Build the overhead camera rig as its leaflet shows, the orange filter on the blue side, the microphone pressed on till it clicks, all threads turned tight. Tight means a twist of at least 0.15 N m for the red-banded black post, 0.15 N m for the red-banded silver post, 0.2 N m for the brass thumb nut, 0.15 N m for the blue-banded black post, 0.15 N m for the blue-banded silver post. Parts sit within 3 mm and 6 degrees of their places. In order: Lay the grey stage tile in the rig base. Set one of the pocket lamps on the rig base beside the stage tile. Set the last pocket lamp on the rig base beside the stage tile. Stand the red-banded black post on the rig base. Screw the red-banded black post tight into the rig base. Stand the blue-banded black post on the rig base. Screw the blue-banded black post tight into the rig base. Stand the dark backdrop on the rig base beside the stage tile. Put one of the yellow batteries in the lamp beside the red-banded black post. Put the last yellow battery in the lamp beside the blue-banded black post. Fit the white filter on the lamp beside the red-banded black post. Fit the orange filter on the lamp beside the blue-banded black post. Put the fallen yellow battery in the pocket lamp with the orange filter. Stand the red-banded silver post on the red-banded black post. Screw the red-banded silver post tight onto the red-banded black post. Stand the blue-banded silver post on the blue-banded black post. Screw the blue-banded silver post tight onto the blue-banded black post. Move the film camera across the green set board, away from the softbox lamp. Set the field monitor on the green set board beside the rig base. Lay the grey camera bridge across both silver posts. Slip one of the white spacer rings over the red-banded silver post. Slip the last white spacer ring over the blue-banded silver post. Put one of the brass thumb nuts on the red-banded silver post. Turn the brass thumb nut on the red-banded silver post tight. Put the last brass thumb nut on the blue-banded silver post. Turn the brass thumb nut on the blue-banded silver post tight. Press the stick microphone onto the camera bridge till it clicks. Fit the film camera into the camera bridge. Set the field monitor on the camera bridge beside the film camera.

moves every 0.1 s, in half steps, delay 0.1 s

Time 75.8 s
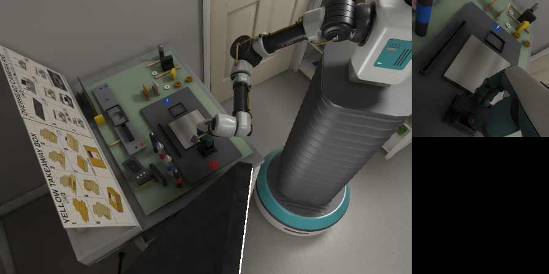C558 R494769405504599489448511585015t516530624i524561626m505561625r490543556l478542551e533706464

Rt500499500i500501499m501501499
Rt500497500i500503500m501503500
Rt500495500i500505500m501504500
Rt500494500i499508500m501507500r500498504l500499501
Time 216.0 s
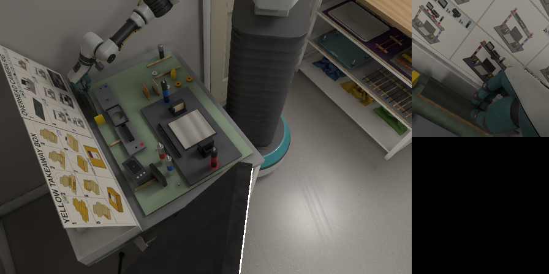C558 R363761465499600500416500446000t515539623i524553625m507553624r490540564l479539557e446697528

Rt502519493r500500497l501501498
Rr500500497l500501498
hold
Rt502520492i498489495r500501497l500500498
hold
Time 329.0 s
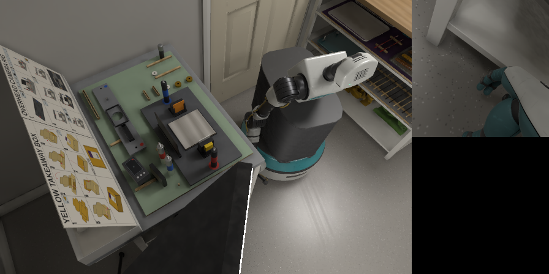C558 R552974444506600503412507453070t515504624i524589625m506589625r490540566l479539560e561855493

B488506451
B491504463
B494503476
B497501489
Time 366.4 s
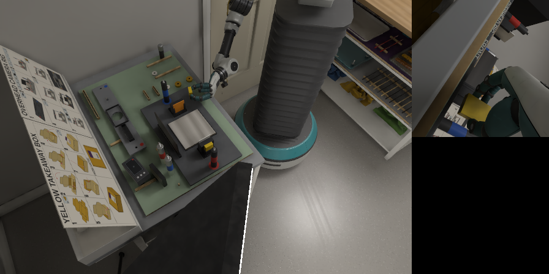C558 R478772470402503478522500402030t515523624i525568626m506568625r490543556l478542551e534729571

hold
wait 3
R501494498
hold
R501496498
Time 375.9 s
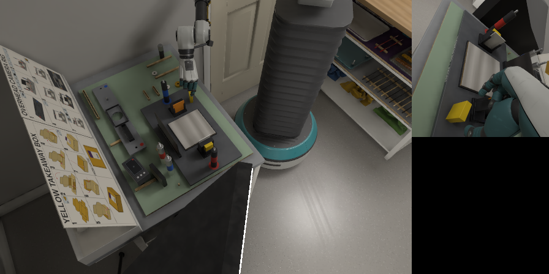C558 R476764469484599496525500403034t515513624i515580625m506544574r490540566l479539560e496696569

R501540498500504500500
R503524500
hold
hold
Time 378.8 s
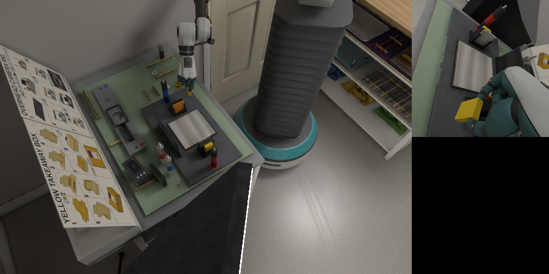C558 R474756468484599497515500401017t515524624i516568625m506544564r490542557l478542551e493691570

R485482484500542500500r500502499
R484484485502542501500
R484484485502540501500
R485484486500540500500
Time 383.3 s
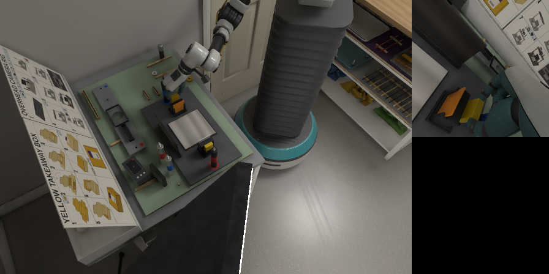C558 R460761457489599512417498444017t515524624i515568625m506545563r490543556l478542551e520723538

R502508501
R502508501
R503508500
R503506500
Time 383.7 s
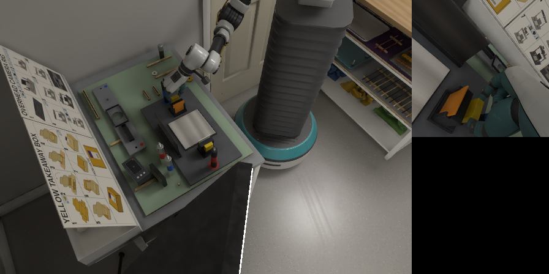C558 R460764458489599512417498444017t515524624i515568625m506545563r490543556l478542551e521724538

R502506501
R502506501
R502508501t501522494
R503508500
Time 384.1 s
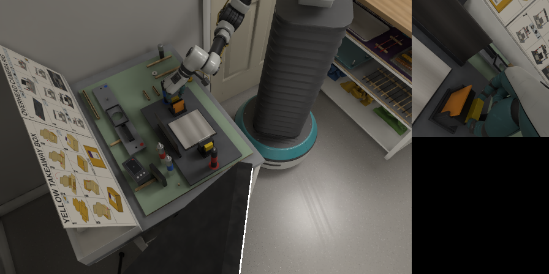C558 R459766458489599512417498444017t515524624i515568625m506545563r490543556l478542551e521724537

R503506500
R503506500
R502504501
hold
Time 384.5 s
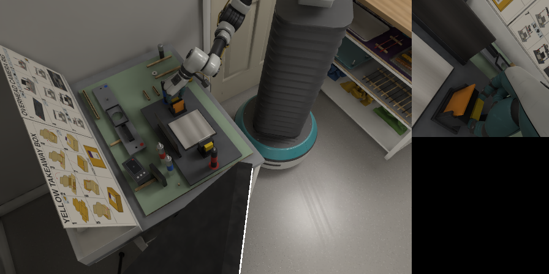C558 R460768457489599512417498444017t514524624i515568625m506545563r490543556l478542551e522725537

hold
Rt501517496i503484496
Rt500506499i501494499
Rt500499500i500501500
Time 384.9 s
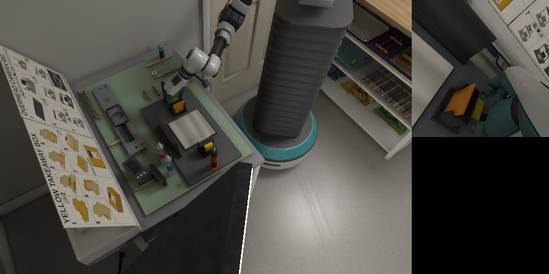C558 R459768457489599512417498444018t514524624i515568625m506545563r490543556l478542551e522725537

Rt500497500i499503500
Rt500495500i500504500
Rt501493500i500507500m500499505r500498504l500498503
Rt501496500i500505500m500500506r500499503l500499503
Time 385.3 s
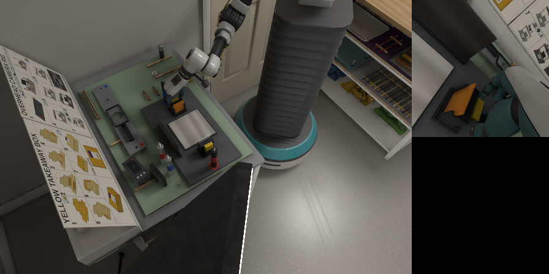C558 R459768457489599512417498444024t514520624i514573626m506545563r490543556l478542551e522725537

Rt501499500m500500506r500498506l501498506
Rm500500506r500499504l500499504
Ri501500500r500500504l500500503
Rm500500503r500500502l500500502
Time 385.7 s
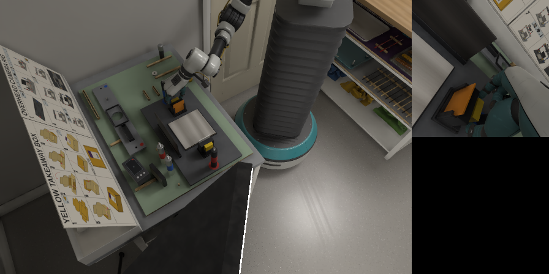C558 R459768457489599512417498444028t515517624i514577626m506544572r490541562l478540557e522725537

Rr500500502
Rm500500501r500500502
Rr500500502l501500501
R503484500r500499501
R503460500r500499501
R500430497l500499501
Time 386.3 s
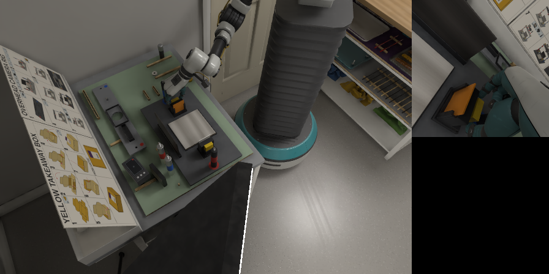C558 R460767457489599512417498444028t515517624i515577626m506544574r490541566l479540559e522725537

R493406492497500498500
R481398479492502494500
R466404462487502488500
R460422453485502486500
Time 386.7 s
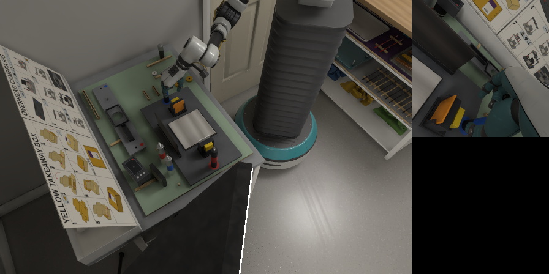C558 R458752455490599510417497444028t515517624i515577626m506544574r490540566l478539560e516720536

R461440456485502486500
R474462468490502490500
R488478486
hold
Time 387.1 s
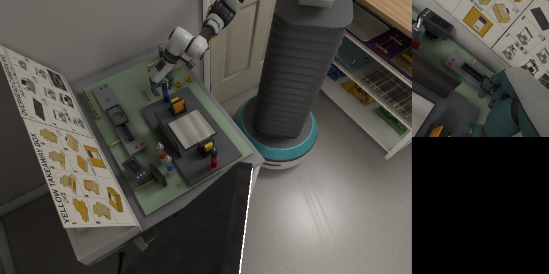C558 R450740446500600501416500446028t515517624i515577626m506544574r490540566l478539560e510712527

R503496502499500502500
hold
hold
hold
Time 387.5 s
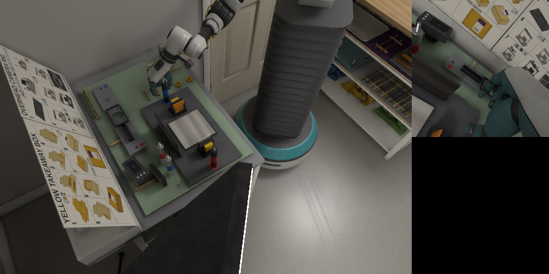C558 R450739446500600500416500446028t515517624i515577626m506544574r490540566l478539560e510712527

Rt500497501i500504501m500500505
Rt500488501i502514501m499504522
Rt500478500i505520500m499527542
Rt500476498i506523498m500552543
Rt500483497i506515497m501554525
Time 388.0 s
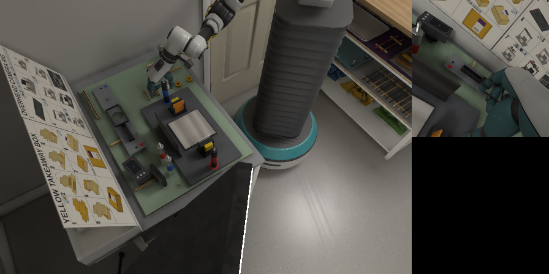C558 R450739446500600500416500446061t515500625i519594626m505558611r490540566l478539560e510712527

Rm501535506
Rm501515499
hold
Rm500502500
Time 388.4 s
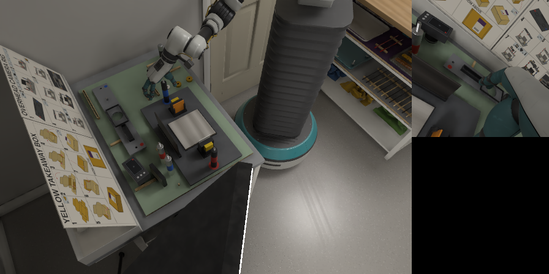C558 R450739446500600500416500446096t515488623i523601626m506605625r490540566l478539560e510712527

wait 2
B503497504
B510488516
B520475533
B529464548
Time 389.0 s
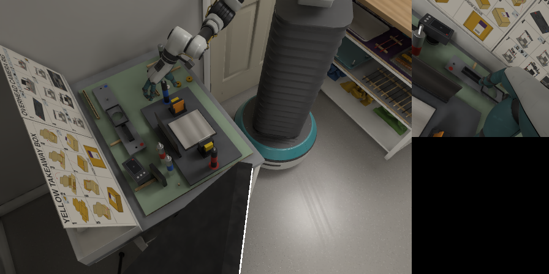C558 R451738443499600499417499444096t515488623i523601626m506606625r490540566l478539560e508712524

B536458557
R493506492 B537457558
B533461553
B526469542
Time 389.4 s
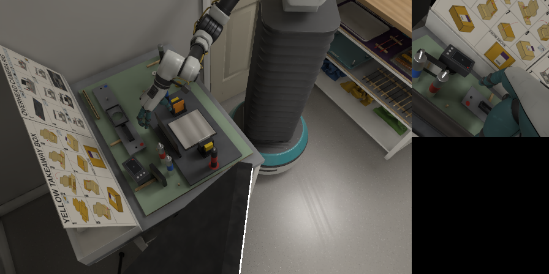C558 R448740409500600500426500433096t515488623i523601626m506606625r490540566l478539560e495712499

B515482525
hold
hold
hold
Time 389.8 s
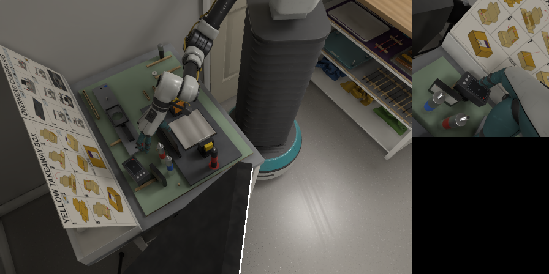C558 R450740390500600500432500427096t515488623i523601626m506606625r490540566l478539560e488712485

hold
hold
hold
hold
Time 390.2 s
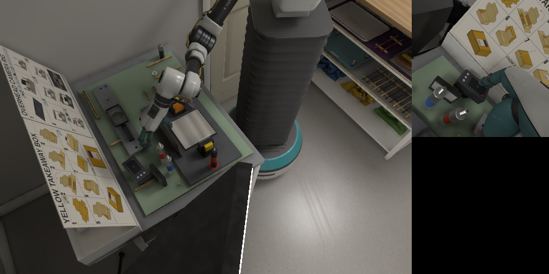C558 R451739392500600500432500427096t515488623i523601626m506606625r490540566l478539560e489712485

hold
hold
hold
hold
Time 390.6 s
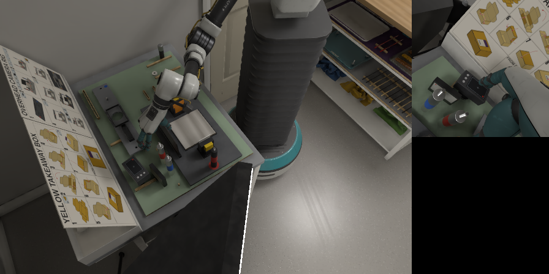C558 R450739391500600500432500427096t515488623i523601626m506606625r490540566l478539560e489712485

hold
hold
hold
hold
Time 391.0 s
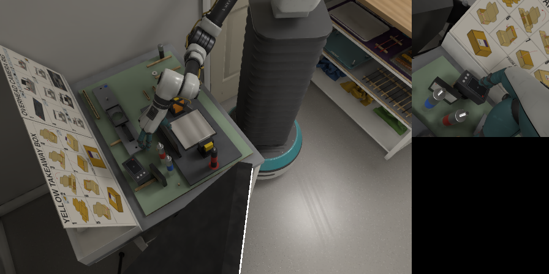C558 R450739392500600500432500427096t515488623i523601626m506606625r490540566l478539560e489712485

hold
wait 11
Rt500508502i500498500m500495500
Rt500518502i500491500m500487500
Rm500487500
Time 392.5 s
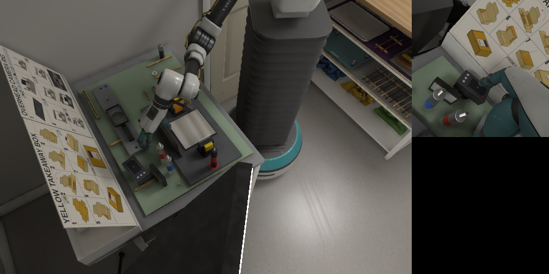C558 R450739392500600500432500427093t515493624i523598627m506603625r490540566l478539560e489712485

Rt500511500i501495498m500488500
Rt500511500i501493499m500488500
Rt500512500i500489500m500488500
Ri500488500m500488500
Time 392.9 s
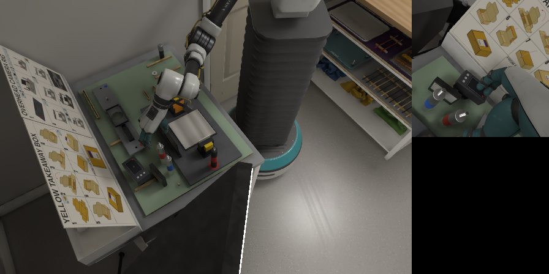C558 R450739392500600500432500427061t515511625i524588625m506585625r490540566l478539560e489712485

Rt500502500i500490500m500495500
Rt500502500i500495500m500496500
Ri500499500m500499500
Rt501509498i500497499m500495499r500500498l501501498
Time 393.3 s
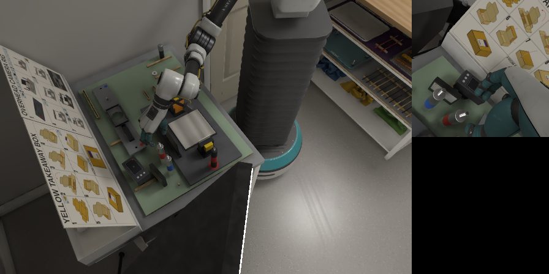C558 R450739392500600500432500427045t515517625i524577625m506577625r490540566l478539560e489712485

Rt501503499i500497500m500498500r500500499l501500500
Rt500499500i500499500m500500501r500500501
Rm500502501r500500501l500500501
Ri500501500
hold
Rt500499500
hold
R502506501
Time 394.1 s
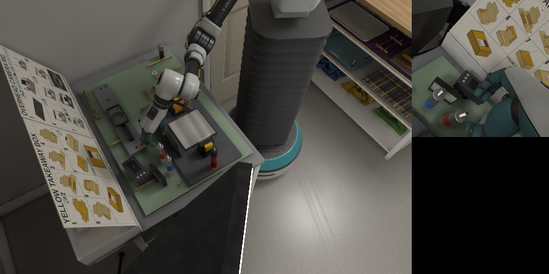C558 R450739392500600500432500427042t515518624i524575625m506576626r490540566l479539560e489712485

R503524502
R503546502
R503564502
R503568502
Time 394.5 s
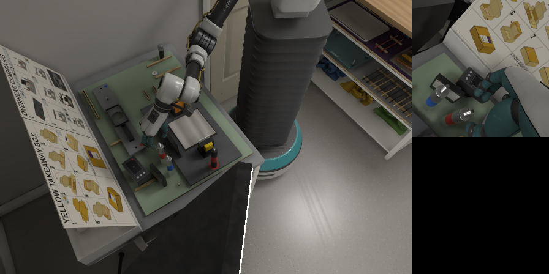C558 R450746392500600500432500427042t515518624i524575625m506576626r490540566l479539560e490713485

R502558504
R503538502
R503516502
hold
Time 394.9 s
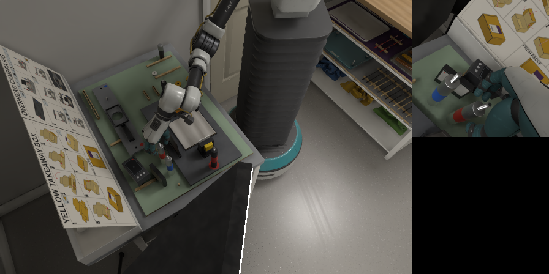C558 R451757392500600500432500427042t515518624i524575625m506576626r490540566l479539560e493716486

hold
Rt500505500i500495500m500494500
hold
Rt500505500i500495500m500494500
Rt500504500i500495500m500494500
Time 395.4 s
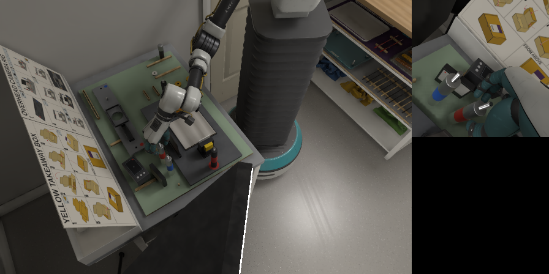C558 R451757392500600500432500427035t515522624i524571625m506571626r490540566l479539560e494717486

Rt500504500i500495500m500494500
Rt500504500i500495500m500494500
Rt500504500i500495500m500494500
Rt500504500i500495500m500494499
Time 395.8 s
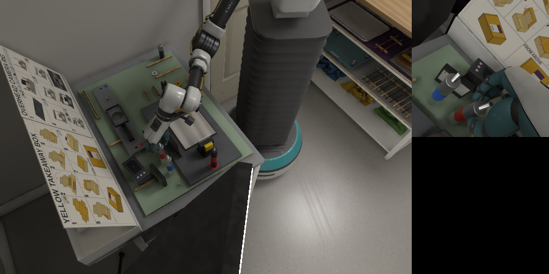C558 R451757392500600500432500427024t515526624i524565625m506564626r490540566l479539560e494717486

Rt500499500i500495500m500499499
Ri500495500
Rt500507498i500498499m500496498
Rt502519495i499495498m500491497r500500498l500500498
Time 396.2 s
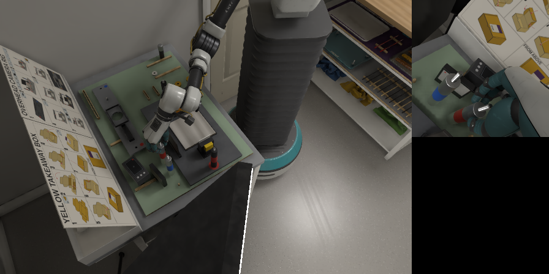C558 R451757392500600500432500427021t515525625i524560626m506562625r490540566l479539560e493717486

Rt502523493i498493497m500490496r500500497l501500497
Rt502521494i498492497r500500497
Ri498491497m499489496r500500497l501501497
Rr500500497
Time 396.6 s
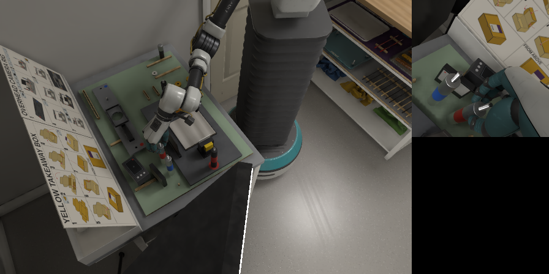C558 R451757392500600500432500427017t515529624i524561625m506561625r490540563l479539557e493717486

Rt502521494r500500497l500500498
Rt502521493m500489495r500500497l500500498
Ri499490496l500500498
R502494501t501522492m500488494r500501497l500501498
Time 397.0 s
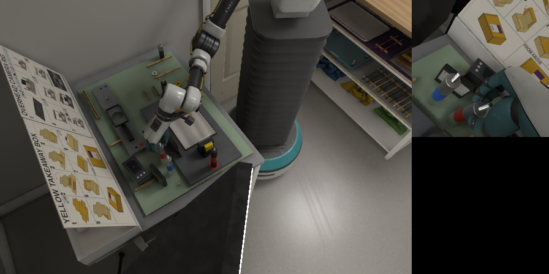C558 R451757392500600500432500427017t516529624i523561625m505561625r490540560l479540554e494717486

R502474501t501523492l500501498
R502446501
R502414501t502525491i497489496m500487494r500501499l500501499
R503394502t502526491i497488496m500486494
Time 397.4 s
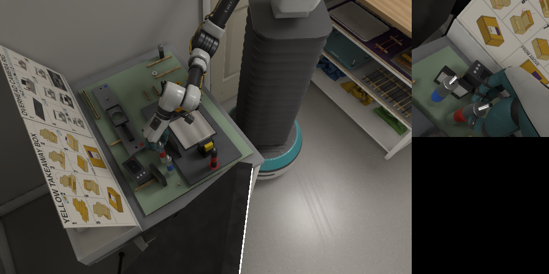C558 R451753392500600500432500427017t516529624i524560625m506561625r490541557l478541552e492716486

R512384501500496500500t502527490r499501499
R524384501500494500500r499501499
R548396496500490500500r500502499
R572410494501484498500
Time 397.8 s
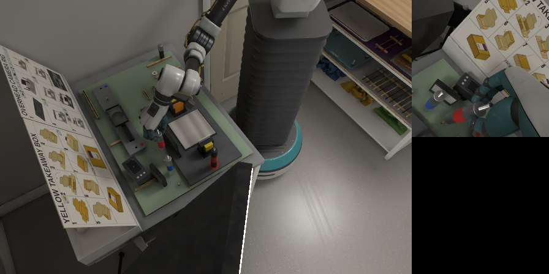C558 R452732392500600500433499426017t516529624i524561625m507561625r490542556l478542551e488711484

R594432490501478498500
R604452490501474498500
R613472489501474498500
R614480487500474500500
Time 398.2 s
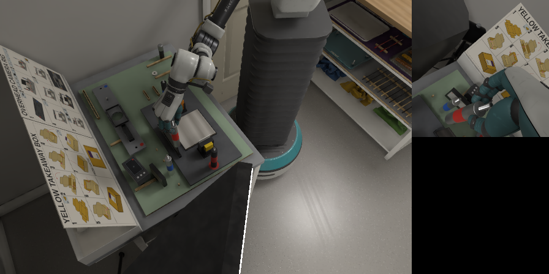C558 R469718390500600500444500417017t516529624i524561625m507561626r490543556l478542551e494711478

R616484489500474500500
R612484491500474500500
R596486491501478498500
R575490493501482498500
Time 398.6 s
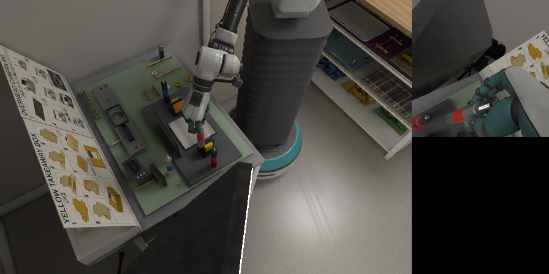C558 R492715387500600500459500409017t516529624i524561625m507561626r490543556l478542551e509716472

R542492497500490500500t502526491m498485493
R517494500
hold
hold
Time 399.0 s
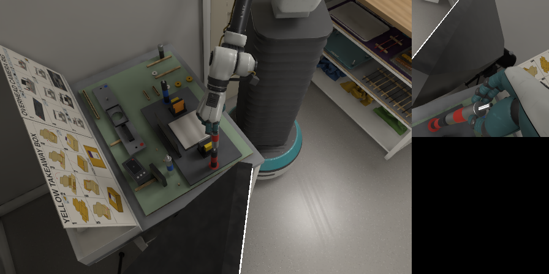C558 R502714386500600501467501406016t516529624i523561625m505560625r490543556l478542551e518716469

hold
R503504502
R503510502
R502514501500498503500
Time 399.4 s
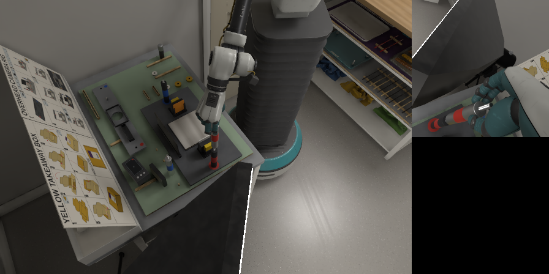C558 R501714386500600500467501406016t516529624i523561625m505560625r490543556l478542551e518717469

R502510501
hold
hold
R503496502t501526491
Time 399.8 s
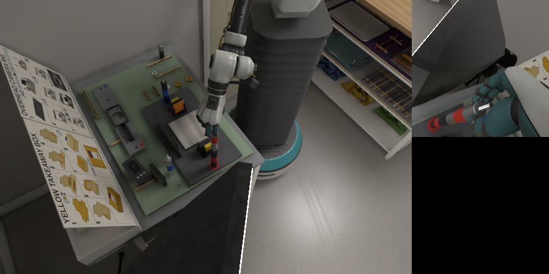C558 R501717386499600501468501405016t516529624i523561625m505560625r490543556l478542551e518718470

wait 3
R502496501
hold
R502498501
R502502501500502500500
R503506502
R503508502
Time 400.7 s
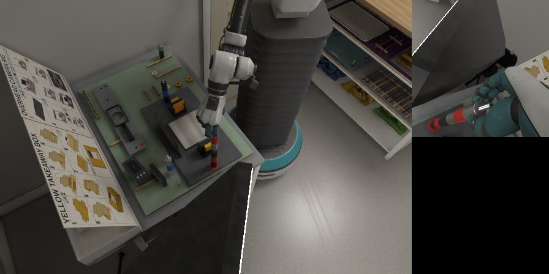C558 R501718386499600501467500405016t515529624i523561625m505560625r490543556l478542551e518718470

R503508502
R502508504t500526491i498488496m500485492
R502506504
R502502501
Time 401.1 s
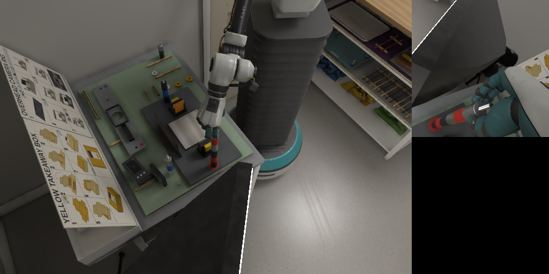C558 R501720386499600501467501406016t515529624i523560625m505560625r490543556l478542551e519719471

R502498501
hold
hold
R500498503t500514496i499494498m500492497
R502498504498500499500t500499500i500499500m500499500
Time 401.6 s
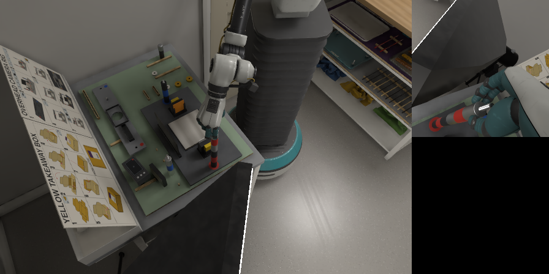C558 R502721386499600501467501406016t515529624i523560625m505560625r490543556l478542551e518719472

R501498506i500501500m500501500
hold
hold
hold
